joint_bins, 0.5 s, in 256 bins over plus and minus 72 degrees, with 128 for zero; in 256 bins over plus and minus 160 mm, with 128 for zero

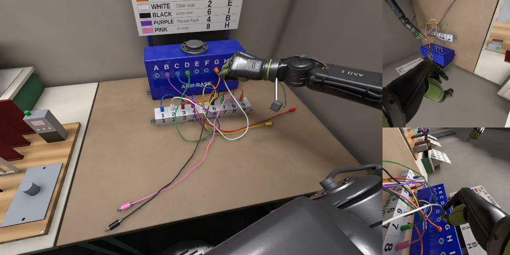R joints 9 92 -19 107 -10 19 57, 516 -367 172, 77 8 -63, 31 82 48, 1, tips 16 35 125, 16 57 126, 7 45 63, -10 43 56, -22 42 51. L joints 133 11 -121 24 -33 89 53, 634 165 483, 81 2 -59, 38 75 54, 14, tips 15 -26 124, 15 -68 126, 6 -43 74, -10 -40 66, -21 -39 60. Torso joints 389. Base. Head -26 49. Camera 93 -36 505, 59 -29 -75, -44 -90 0

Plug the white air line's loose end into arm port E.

147 106 126 121 72 140 172 0 126 119 132 126 137 133 128 128 127 128 128 128 128 128 128 128 128 128 128 128 128 128 37 128 128 128 128 128 128 128 128 128 128 128 128 128 128 128 128 128 128 128 128 128
